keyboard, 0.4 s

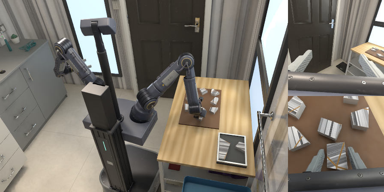R 276 1259 1262, 27 79 55, 90 0 -44, 54. L -547 985 1641, 86 7 51, 52 -2 -86, 110. Base. Camera 2060, -6 64 77, 100 10 0

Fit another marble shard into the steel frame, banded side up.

R> f1 x40
